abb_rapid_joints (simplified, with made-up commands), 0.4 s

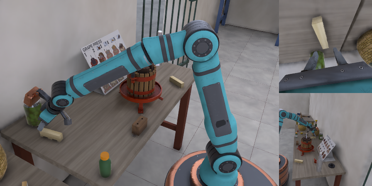R joints -49 16 104 -21 32 36, 628 587 70, 46 25 -85, -48 88 0, 50. Camera -298 899 837, 61 -58 -55, -67 -74 4
MoveAbsJ [-48.9,15.6,104.2,-20.9,31.5,35.6], v10, fine, tool0;
g_MoveTo 50.3;

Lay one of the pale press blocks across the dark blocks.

MoveAbsJ [-49.0,16.6,105.7,-22.5,29.2,37.5], v50, fine, tool0;
